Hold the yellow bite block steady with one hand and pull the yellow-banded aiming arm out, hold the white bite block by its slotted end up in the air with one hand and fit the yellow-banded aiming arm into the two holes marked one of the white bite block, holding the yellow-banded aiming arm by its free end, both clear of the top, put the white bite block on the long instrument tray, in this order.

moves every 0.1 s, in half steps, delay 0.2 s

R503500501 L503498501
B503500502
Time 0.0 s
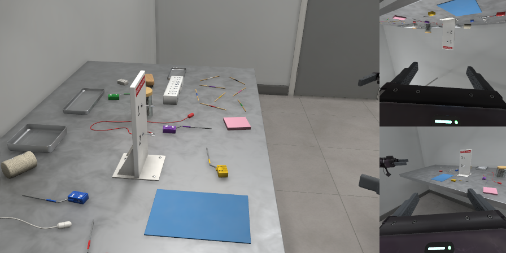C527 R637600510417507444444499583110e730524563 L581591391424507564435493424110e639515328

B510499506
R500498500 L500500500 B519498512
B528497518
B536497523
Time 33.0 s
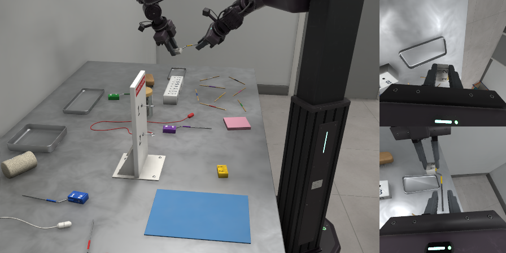C527 R511609654443563553530456585022e614549672 L487618658541586530530456585024e474539567

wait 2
R515492490
R528482481
R542474473
R556472471499500498500 L502498496500502500500
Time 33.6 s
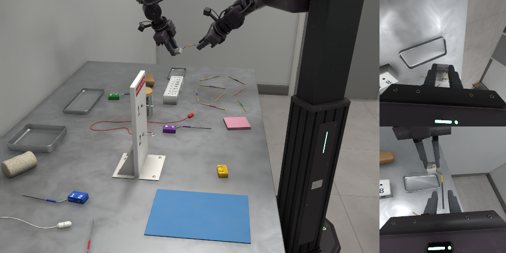C527 R512608653443563553530456585022e615550672 L487618658541586530530456585024e474539567

R568478492497502495500 L487500485501508504500
R574488522496506491500 L470500470500514507500
R577498542495508486500 L450502452501522512500
R576504547496508483500 L434504439500530514500
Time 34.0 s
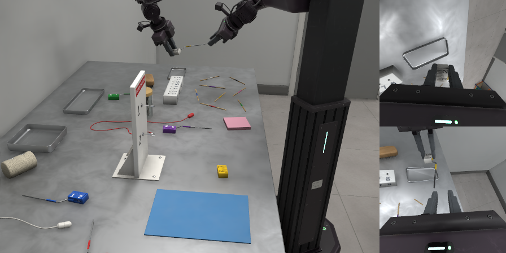C527 R526603649445566552530457585022e624554673 L485618656541587528534456583024e474539567

R564504541497508485500 L429504435501534516500
R544502528498506489500 L427504433500534517500
R525500515 L426504432500532517500
L427504433500532517500
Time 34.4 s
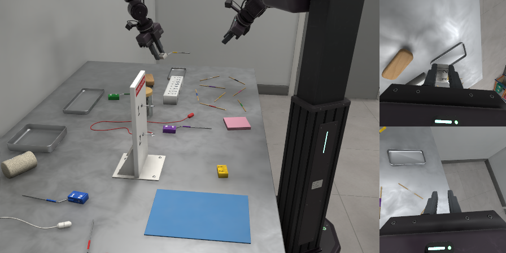C527 R540603659456573552530457585022e641564669 L470619643537591520557461572024e472534564

L429504435500534517500e494474499
L429504435500534517500
L427502436501532516500
L430502434501534516500
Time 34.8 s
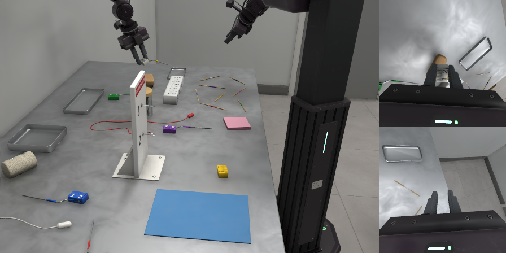C527 R542603660457574553530456585022e644566667 L453621629529595512578469555024e471529563

L427502433500534517500
L426502434500532517500
L428502438501532516500
L429504435501534519500
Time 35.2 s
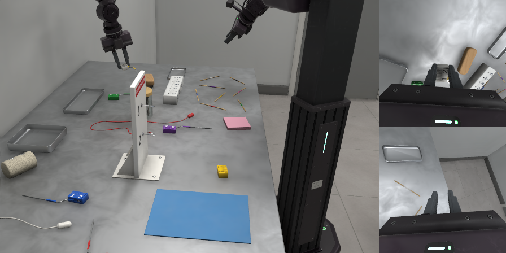C527 R542603660457573553530456585022e644566667 L436622614520598506592479533024e471527561

L427502436501534519500
L427504436500532517500
L430514441501532516500
L439528447500530514500
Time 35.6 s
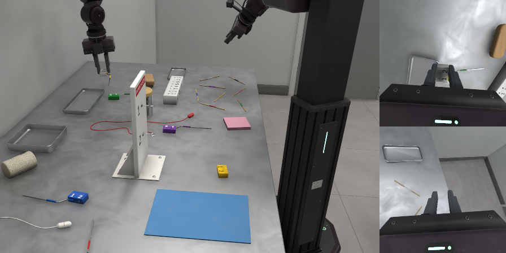C527 R542603660457573553530456585022e644566668 L419623600508600504599491508024e471525560

L466540468500518510500
L491542487
L503526498
hold
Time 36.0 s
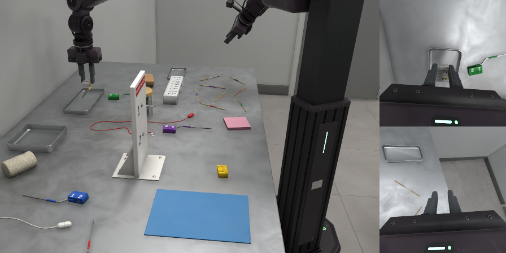C527 R542603660457573553530456585022e644566668 L407630591501600503600500490024e471529565

hold
hold
hold
hold
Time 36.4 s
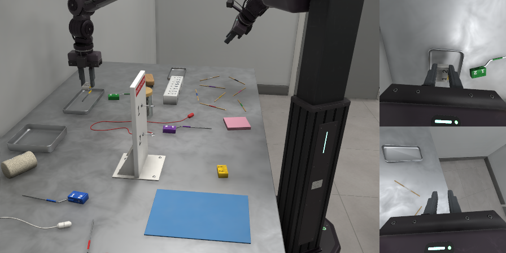C527 R542603660457573553530456585022e645566668 L407633591500600503600500490024e471531567

L507498500
R502498499
hold
L508496497
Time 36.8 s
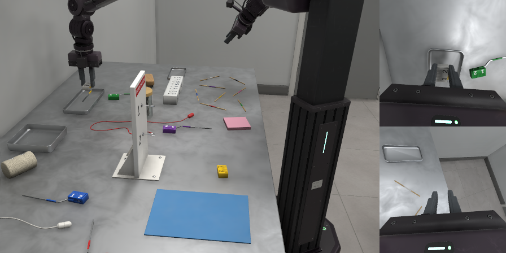C527 R542603660457573553530456585022e644566668 L407633591500600503600500490024e471531567

hold
hold
L508518502503500501500
L511536502
